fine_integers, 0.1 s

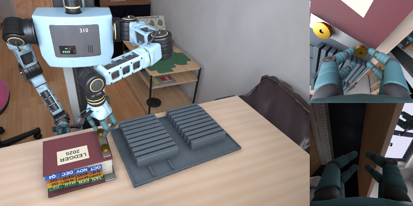R 267 -111 622, 98 15 13, -15 12 98, 16, tips 19 -16 131, 19 17 131, -19 16 131, -19 -16 131. L 470 76 857, -9 10 -99, -77 -64 0, 28, tips 19 22 131, 19 -22 131, -19 -20 131, -19 20 130. Base. Camera 1111 73 1438, -77 23 -59, 25 97 6
26718,-11110,62209,9405,12592,12778,1619,1894,-1588,13116,1857,1651,13112,-1857,1569,13090,-1857,-1607,13104,46981,7607,85705,-27907,13046,1908,2767,1858,2173,13112,1857,-2214,13134,-1857,-2045,13062,-1857,2042,13046,0,0,0

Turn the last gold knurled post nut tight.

26718,-11106,62216,9403,12590,12778,1671,1895,-1608,13122,1857,1641,13117,-1857,1577,13085,-1857,-1596,13108,46470,6706,85760,-30974,3682,2190,2783,1859,2138,13113,1857,-2189,13137,-1857,-2063,13093,-1857,2088,13075,-4,-2,-2
